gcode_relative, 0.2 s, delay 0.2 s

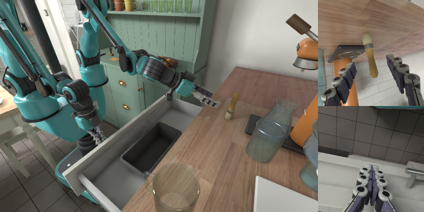R 397 -186 822, 18 -3 -98, 19 98 1, 0. L 786 56 1012, 75 43 -50, -49 87 1, 60. Camera 811 -479 1328, -35 74 -58, 91 42 -1

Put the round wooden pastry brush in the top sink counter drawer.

T1 G91 G1 X-0.3 Y0.0 Z0.0 A-0.1 B0.1 C0.0 S0.6
T2 G91 G1 X-0.3 Y0.2 Z0.6 A0.2 B-0.3 C0.2 S59.9
